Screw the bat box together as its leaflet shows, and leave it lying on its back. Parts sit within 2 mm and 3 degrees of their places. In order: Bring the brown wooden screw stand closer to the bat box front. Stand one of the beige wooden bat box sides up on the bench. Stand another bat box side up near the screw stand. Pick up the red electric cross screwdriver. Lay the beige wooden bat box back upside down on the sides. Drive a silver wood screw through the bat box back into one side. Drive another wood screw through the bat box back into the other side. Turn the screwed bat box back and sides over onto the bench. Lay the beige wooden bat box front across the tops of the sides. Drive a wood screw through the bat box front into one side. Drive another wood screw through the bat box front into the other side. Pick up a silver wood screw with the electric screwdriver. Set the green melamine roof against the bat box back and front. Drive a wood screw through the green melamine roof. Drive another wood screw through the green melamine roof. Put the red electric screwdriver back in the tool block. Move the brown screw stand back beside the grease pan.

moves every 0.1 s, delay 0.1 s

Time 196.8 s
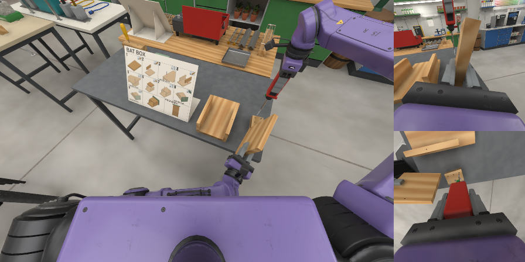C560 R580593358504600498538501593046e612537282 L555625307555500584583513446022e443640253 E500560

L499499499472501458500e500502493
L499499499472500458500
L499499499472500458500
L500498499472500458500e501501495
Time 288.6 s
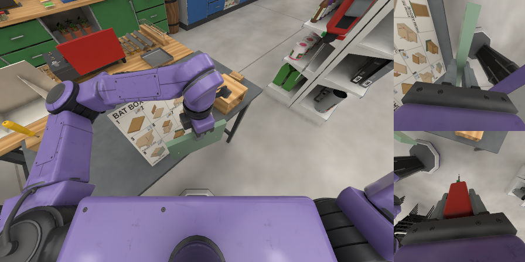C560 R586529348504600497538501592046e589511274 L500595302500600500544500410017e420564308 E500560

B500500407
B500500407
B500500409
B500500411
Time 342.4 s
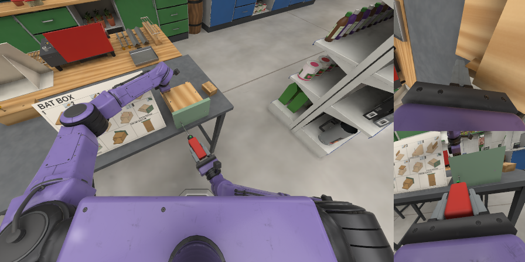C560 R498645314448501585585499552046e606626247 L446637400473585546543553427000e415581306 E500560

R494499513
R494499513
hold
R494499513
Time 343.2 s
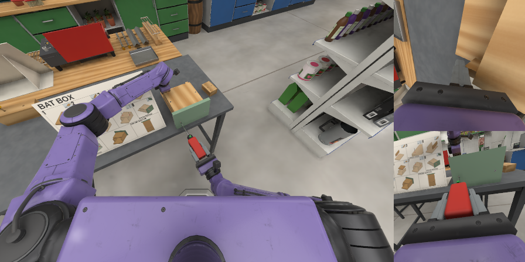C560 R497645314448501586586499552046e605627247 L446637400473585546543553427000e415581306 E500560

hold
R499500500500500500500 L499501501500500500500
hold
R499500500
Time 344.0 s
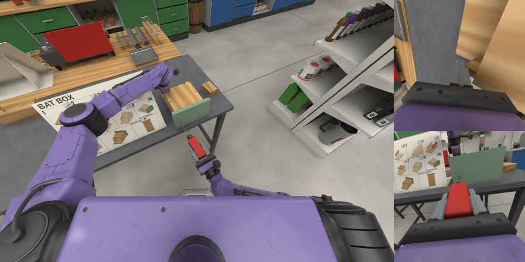C560 R497645314448501586586499552046e606626247 L446637400473584546543554427000e415581305 E500560

R495500513 L510506487496500497500
R495499514498500501500 L511506486495500497500
R495499514 L512506486
hold
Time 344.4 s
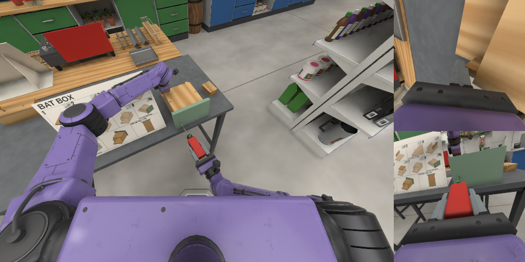C560 R497645314448501585585499552046e605626248 L445638400473585545544552427000e415581305 E500560

R500500500501500500500 L500500500500500500500
hold
hold
hold
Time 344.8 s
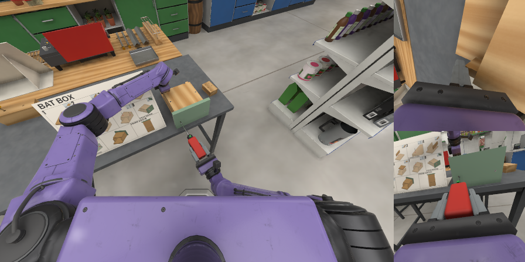C560 R497645314448501585585499552046e606626248 L445637400473585546544553428000e415581305 E500560

R499499501
R498499500500501500500
R497497499498502500500
R495496501498503499500 L502501497
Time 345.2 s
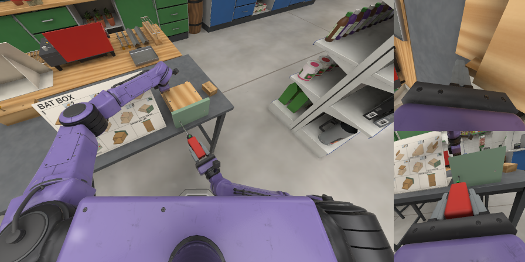C560 R497645314448502586586499552046e605627248 L445637401473585546544553427000e415581305 E500560

R495498503 L503502496
R495499506500501500500 L503503495
R496499508 L504504493
R495499509 L505504492
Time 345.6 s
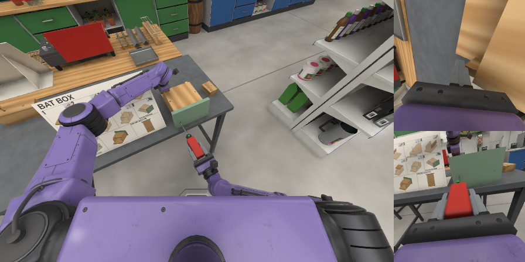C560 R495644314450503587587498550046e603628247 L445637400472584546544554428000e414581305 E500560

R495499510
hold
hold
hold
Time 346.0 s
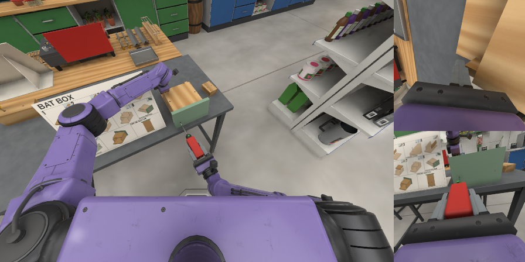C560 R495644314450502587587498550046e603628248 L445637401472584547544555429000e414581305 E500560

hold
R495499511
hold
hold
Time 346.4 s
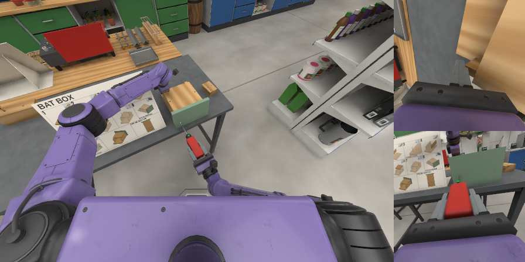C560 R495644315450502587587498550046e603628248 L444637401472584547544555429000e414581305 E500560

hold
hold
R495498510
hold
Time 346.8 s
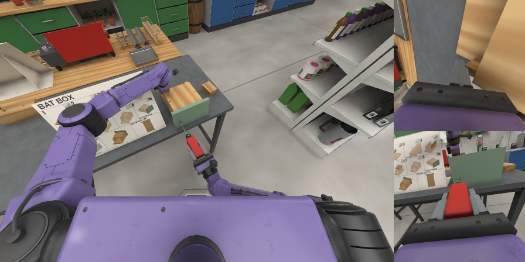C560 R495644315450502587587498550046e603628248 L445637400472584547544555429000e414581305 E500560

R495499510
R495499510
hold
R495498511
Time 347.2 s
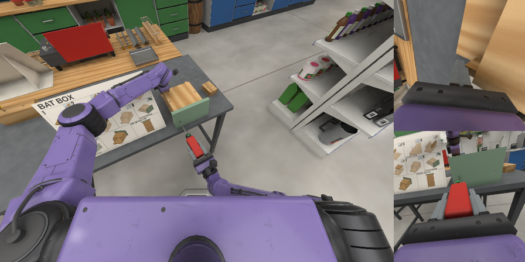C560 R495644315450502587587498550046e602628248 L445637400472584547544555429000e414581305 E500560

hold
hold
R495499511
hold
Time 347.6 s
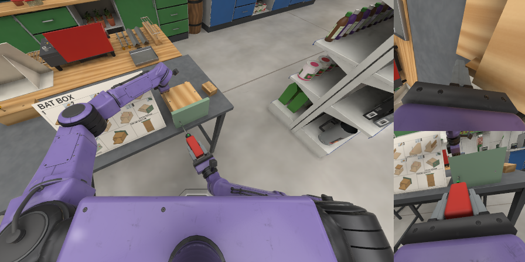C560 R495644315450502587587497550046e602628248 L445637401472584547544555429000e414581305 E500560

hold
R495499511
hold
R495499511
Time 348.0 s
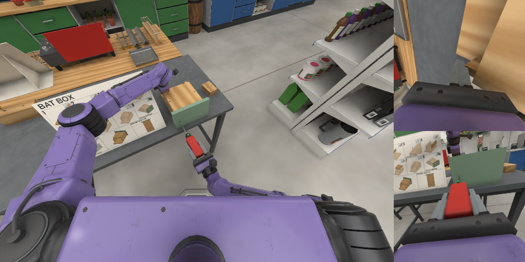C560 R495644316450502587587497550046e602628249 L444637401472584547544555429000e414581305 E500560

hold
R495499511
hold
R495499511
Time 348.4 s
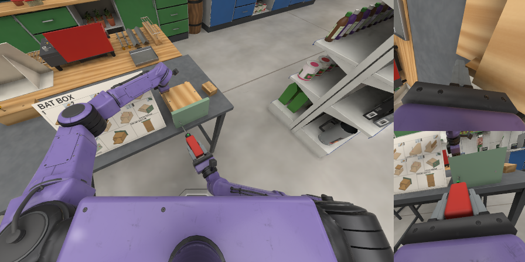C560 R495644316450502587587497550046e602629249 L444637401472584547544555429000e414581305 E500560

hold
R495499511
hold
R495499511
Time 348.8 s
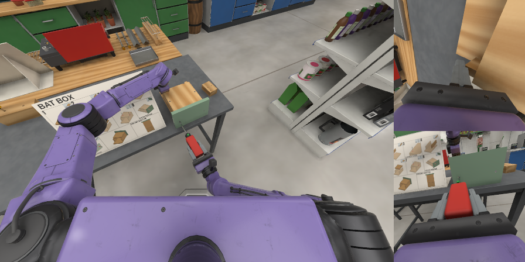C560 R494644316450502587587497550046e602629249 L444637401472584547544555429000e414581305 E500560

hold
R495499511
hold
hold
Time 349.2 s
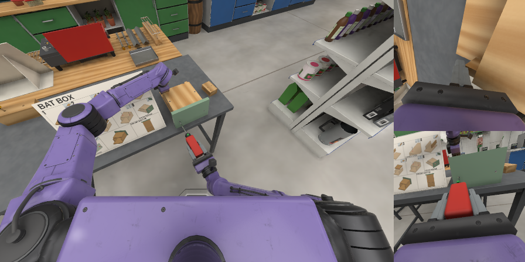C560 R494644316450502587587497550046e602629249 L444637401472584547544555429000e414581305 E500560

hold
hold
hold
hold
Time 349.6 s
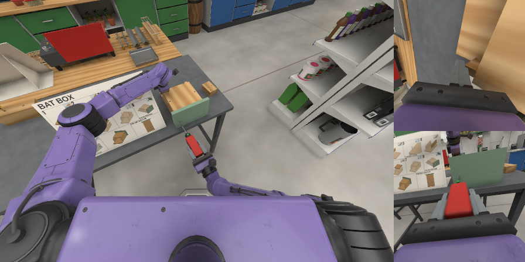C560 R494644316450502587587497550046e602629249 L444637401472583547544555429000e414581305 E500560

R495499513 L507505492
R494499514 L507505491
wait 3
R494499514
L508506491
hold
hold
R494499515
hold
hold
R495499511e495503502 L507505493
R497499508 L505504496
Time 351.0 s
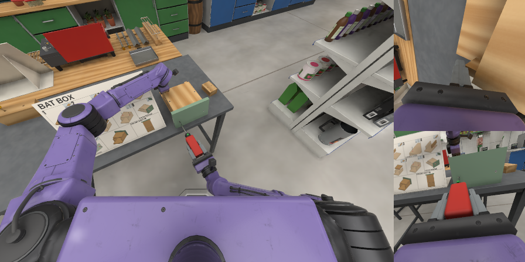C560 R494644316450502587587497550046e602629249 L444637401472583548543556429000e414581305 E500560

R499499504 L504503498
R502499499 L503500501
R509500490 L505486504497502500500
R518501480499500499500 L509470506496505502500
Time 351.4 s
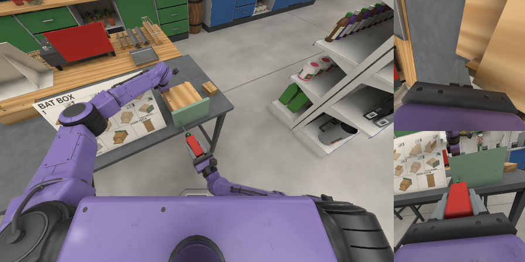C560 R496644315450503587587499550046e604628248 L446637401473585545543553427000e416580305 E500560

R534506480497498496500e533475489 L517458507495510506500
R546510489496495493500e543461496 L525459505494515508540
R552514508494492490500e547451506 L527463500492518509540
R552515524492491488500e542446514 L526467494491518510540
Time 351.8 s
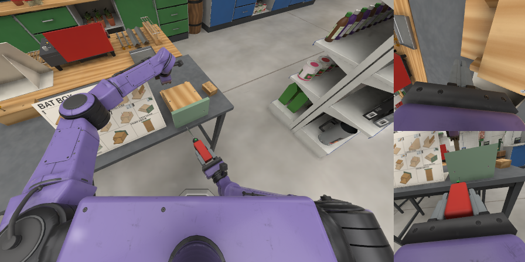C560 R509647311446511584584495555046e616616247 L452622403473586544527550418034e422572309 E500560

R549514534490490485500e535446516 L524470484491518510540
R547510536489490484500 L524471476491518509533
R544505535488491483500 L523472466490518509500
R539499532488492484500 L522474460490517509500
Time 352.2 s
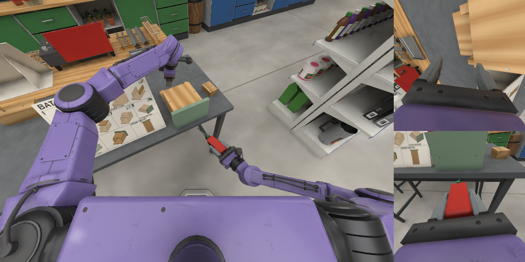C560 R526652323440533573574488566046e628598252 L462612395472587540501542409077e423563308 E500560

R532495528489493485500 L519479458490515508500
R526492524490493487500 L515484460491513507500e492484496
R522489521490494488500 L513487460490512506500
R519486519490495488500 L511490460491512506500
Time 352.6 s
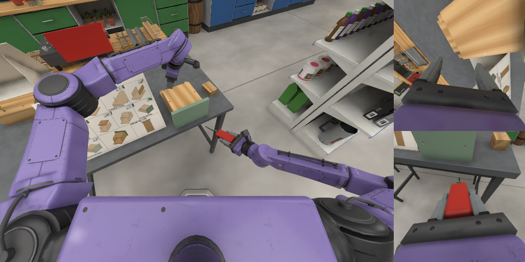C560 R536650333442552562565485574046e631585257 L468605381471589535481531407077e420557307 E500560

R518483518490495488500 L511490459490512506500
R519479517489495487500 L510494457489513507500
R520474516488494486500 L508496454487514507500
R520467514487494485500 L505502456486515507500
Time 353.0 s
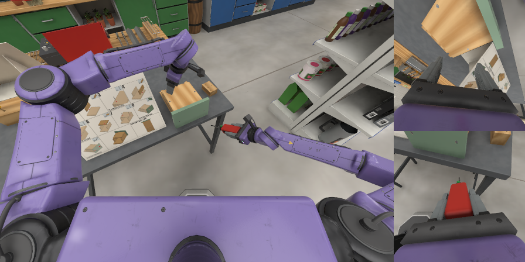C560 R543644339448569551558485580046e631576261 L472602366469591529464516408077e418551305 E500560

R519462512486494484500 L501507462485514507500
R520455509485494483500 L499509474488511506500
R522451505485495483500 L499506486
R524446502486496483500 L500502495497502501500
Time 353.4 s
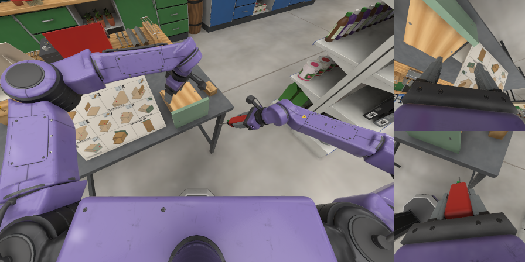C560 R551629343461586534549488586046e630570265 L473604356466592520450500413077e418548304 E500560

R526444498486497483500
R528441495486497484500
R529440491486498484500
R531440489488498485500
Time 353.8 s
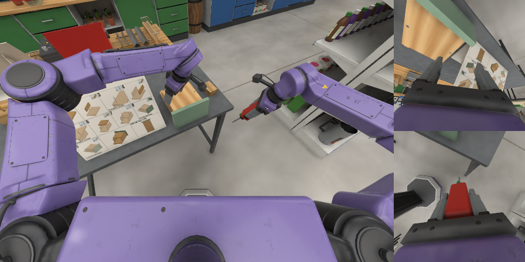C560 R561609342478596517543494590046e628562270 L473604356466592519450500413077e418548304 E500560

R532441488489499485500
R533442486489499487500
R534443485489499487500
R527455487492500490500
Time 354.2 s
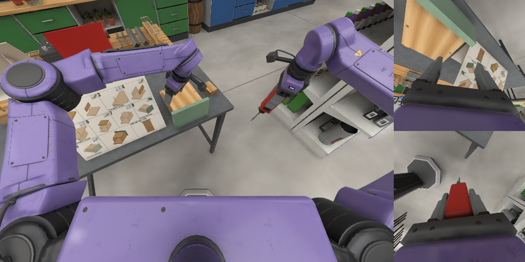C560 R572588337494600504540499591046e626553271 L473604356466592519450500413077e418548304 E500560

R515474492
R505491497498501497500
R501498500
hold
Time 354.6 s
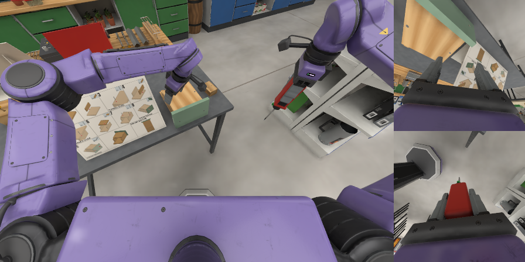C560 R576582335500600500541500591046e625550271 L473604356466592519450500413077e418548304 E500560

hold
B504500500
B512500502
B525500504
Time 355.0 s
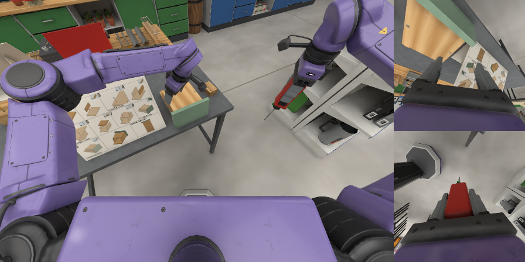C560 R576582336500600500541500591046e625550272 L473604356466592520450500413077e418548306 E500560

B538500507
B550501510
B559501512
B565501512
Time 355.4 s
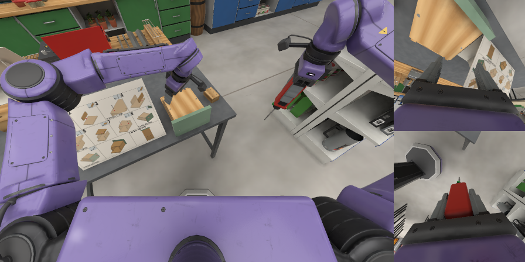C560 R576582335500600500541500591046e625550271 L473604356466592519450500413077e418548304 E500560

B569501510
B570501511
B568501511
B563501510
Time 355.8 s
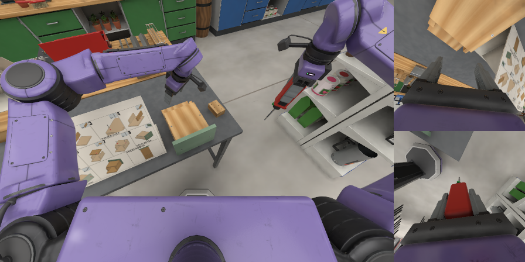C560 R576582335500600500541500591046e625550271 L473604355466592519450500413077e418548304 E500560

R499499499 B556501509
B547500506
B535500505
B522500503
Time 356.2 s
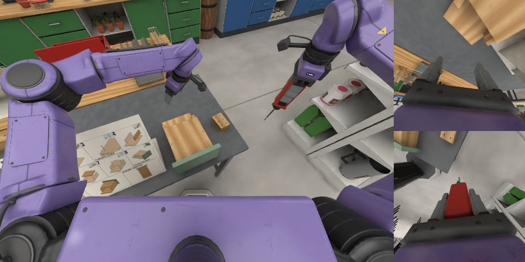C560 R576583335500600499541501591046e625550270 L473605355466592519450499413077e418548303 E500560

hold
B502500491
B499500477
R501498497 L501499498 B500500460
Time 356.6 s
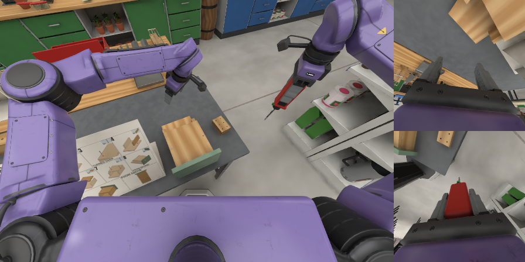C560 R576582335500600500541500591046e626550271 L473604356466592519450500413077e419548305 E500560

B500500447
B500500436
R502499499 L502500500 B500500427
B500500422
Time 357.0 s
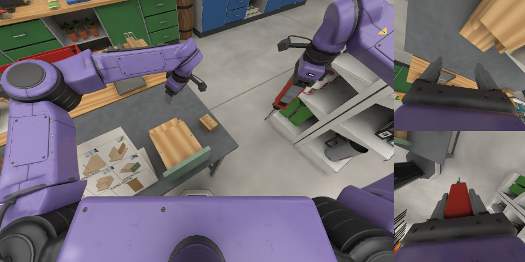C560 R577583335500600499541501591046e625550270 L473605355466592519450499413077e418548304 E500560

B500500421
L500499499 B500500424
B500500430
B500500440
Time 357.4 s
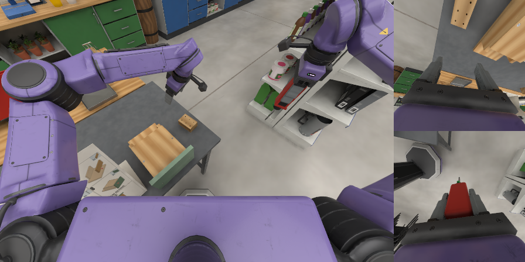C560 R577582335500600500541500591046e625550270 L473604356466592519450500413077e418548304 E500560

B500500452
R498498500 B500500466
L497500499 B500500481
hold
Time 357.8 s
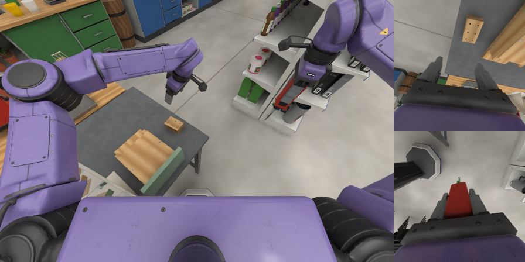C560 R577582335500600500541500591046e625550271 L473604356466592519450500413077e418548305 E500560

R497499501 L496500500
L498500500
hold
hold
